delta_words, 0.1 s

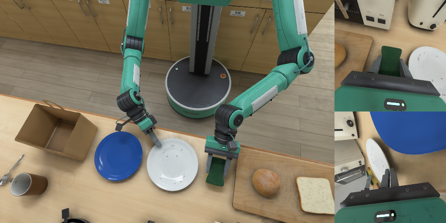R -106 747 203, 46 61 -65, -36 80 49, 4. L 112 723 90, -18 63 -75, -97 0 24, 49. Camera 771, -8 91 42, 100 9 0

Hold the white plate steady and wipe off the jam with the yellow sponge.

R down 1 tipaway 0 close 4 L right 3 down 16 near 1 ccw 1 close 1
